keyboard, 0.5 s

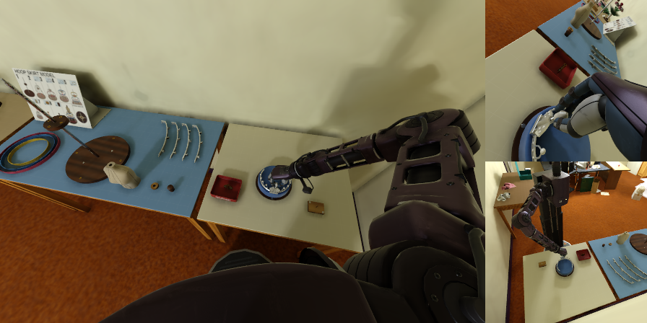R 140 628 309, 0 100 0, -96 0 27, 7, tips 12 28 104, 20 47 106, 5 49 105, -9 35 48, -18 35 43. Base. Head -10 56. Camera 753, 0 83 56, 100 0 0

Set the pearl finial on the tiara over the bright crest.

> q51 x7
